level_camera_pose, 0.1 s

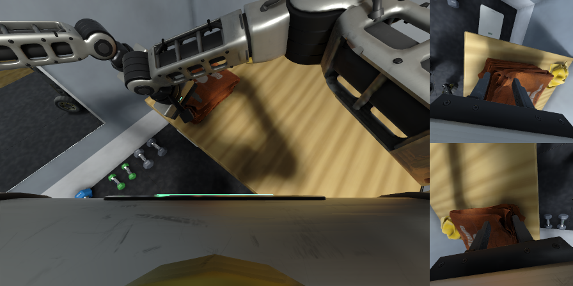R -70 382 314, 31 88 36, -59 48 -66, 48. L -193 382 421, 32 88 36, 59 -48 65, 48. Base. Head 0 64. Camera 1325, 0 90 44, 100 0 0
R482595329531588536441548434048 L452595355532588536559452565048 B500500500 E500500

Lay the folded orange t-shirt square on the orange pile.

R480596326523594527438535430048 L449595353524593526562464570048
